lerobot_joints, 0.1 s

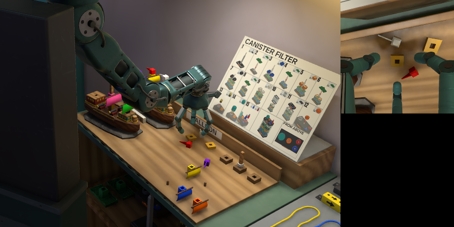R joints 20 34 58 28 -62 134, 602 -137 861, 0 0 -100, -94 -35 0, 73, tips 0 -45 152, 38 22 152, -39 22 152. Torso joints 745. Base. Camera -795 -590 1705, 82 32 -48, 39 -92 6
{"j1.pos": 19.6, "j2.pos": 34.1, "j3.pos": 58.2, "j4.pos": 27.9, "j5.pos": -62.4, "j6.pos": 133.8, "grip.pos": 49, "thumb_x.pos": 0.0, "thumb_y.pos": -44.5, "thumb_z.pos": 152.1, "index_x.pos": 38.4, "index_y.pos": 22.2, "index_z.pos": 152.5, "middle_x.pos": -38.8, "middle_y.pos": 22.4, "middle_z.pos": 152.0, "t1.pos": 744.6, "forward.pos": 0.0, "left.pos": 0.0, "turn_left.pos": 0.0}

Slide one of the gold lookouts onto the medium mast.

{"j1.pos": 19.6, "j2.pos": 35.2, "j3.pos": 51.0, "j4.pos": 29.7, "j5.pos": -57.0, "j6.pos": 130.7, "grip.pos": 34, "thumb_x.pos": 0.0, "thumb_y.pos": -34.2, "thumb_z.pos": 152.0, "index_x.pos": 29.0, "index_y.pos": 16.5, "index_z.pos": 152.4, "middle_x.pos": -28.8, "middle_y.pos": 16.4, "middle_z.pos": 152.0, "t1.pos": 744.6, "forward.pos": -0.2, "left.pos": 0.0, "turn_left.pos": 0.0}
